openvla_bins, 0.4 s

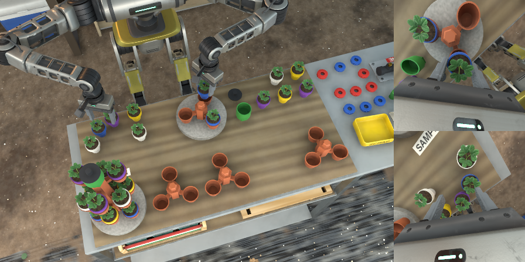R -344 -46 1362, 1 57 82, -98 -16 12, 72. L 30 -162 1402, -7 53 85, -72 -62 32, 53. Base. Camera 1325, -3 -44 -90

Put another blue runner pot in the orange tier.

105 135 140 130 132 134 167 128 128 128 128 128 128 113 128 128 128
